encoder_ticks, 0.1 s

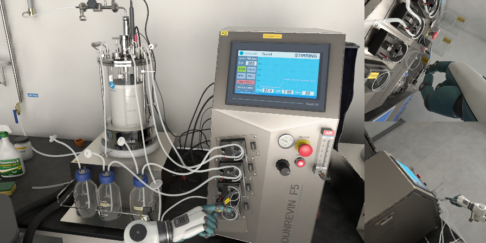R joints 16 21 90 -45 -26 63, 618 -417 1006, 75 -33 -57, 52 -23 82, 0, tips 32 78 94, 28 110 121, 5 41 64, -10 38 59, -22 38 55. Torso joints 338. Camera 167 -854 1567, 56 75 -36, 81 -59 1
2230,2292,3069,1536,1752,2768,0,32,78,94,28,110,121,5,41,64,-10,38,59,-22,38,55,338

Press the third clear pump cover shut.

2234,2230,3076,1498,1749,2741,0,33,78,95,28,110,121,5,41,64,-10,38,59,-22,38,55,338
